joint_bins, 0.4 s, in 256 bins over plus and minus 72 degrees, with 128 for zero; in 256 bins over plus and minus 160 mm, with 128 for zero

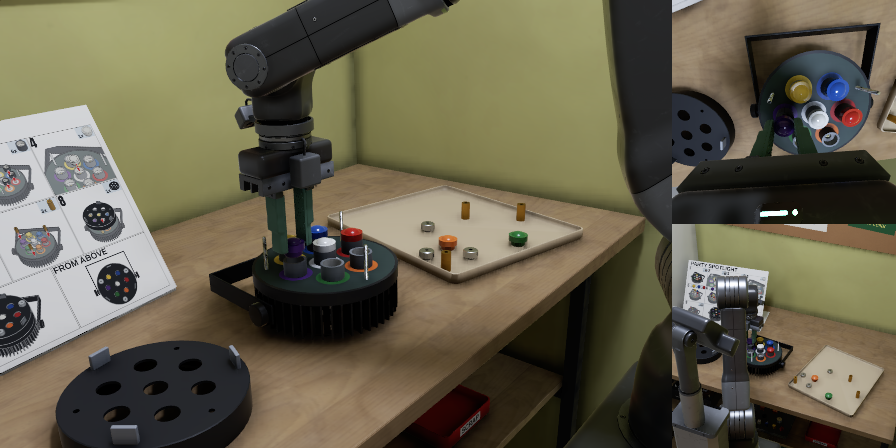R joints -27 29 85 0 66 32, 513 153 119, 0 0 -100, -9 -100 0, 28. Torso joints 401. Base. Camera -49 677 414, 64 -69 -34, -74 -67 -4

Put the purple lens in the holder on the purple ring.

128 128 128 128 128 128 0 128 128 128 128
